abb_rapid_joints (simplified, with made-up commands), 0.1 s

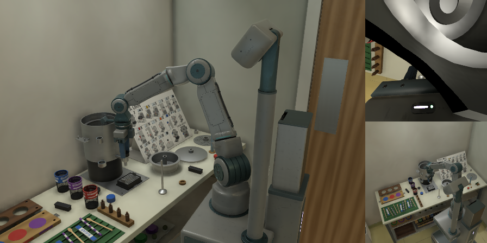R joints 38 27 50 103 -24 61 5, 540 2 154, 0 0 -100, 26 -96 0, 43. Torso joints 420. Base. Camera -273 1097 842, 41 -83 -38, -90 -44 -1
MoveAbsJ [37.9,27.3,50.0,102.8,-23.8,60.9,5.4], v10, fine, tool0;
g_MoveTo 42.9;
Set_torso [420.0];
Set_base [0.0,0.0,0.0];

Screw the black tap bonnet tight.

MoveAbsJ [40.2,28.7,53.4,102.8,-26.0,61.6,-9.7], v150, fine, tool0;
Set_base [-0.1,0.0,0.0];
